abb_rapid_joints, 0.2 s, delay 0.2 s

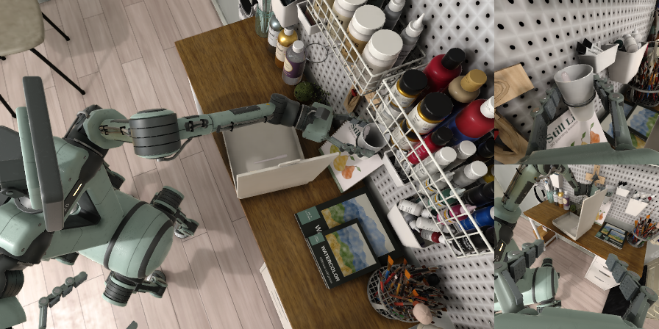R joints 80 48 -16 117 -59 91 13, 384 -107 413, 18 84 -50, 95 -28 -12, 116. L joints 136 -6 135 101 151 56 51, 731 463 291, 99 13 -10, 13 -99 0, 63. Torso joints 251. Camera 602 13 1083, -14 31 -94, 91 42 0
T_ROB_R: MoveAbsJ [79.8,48.2,-15.6,117.3,-59.3,90.5,12.6], vmax, fine, tool0;
T_ROB_R: g_MoveTo 116.0;
T_ROB_L: MoveAbsJ [135.6,-6.4,135.3,101.3,150.8,55.7,51.4], vmax, fine, tool0;
T_ROB_L: g_MoveTo 62.8;
Set_torso [251.1];

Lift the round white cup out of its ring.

T_ROB_L: MoveAbsJ [138.9,-7.2,134.3,100.0,146.6,52.7,55.1], vmax, fine, tool0;
T_ROB_L: g_MoveTo 57.1;
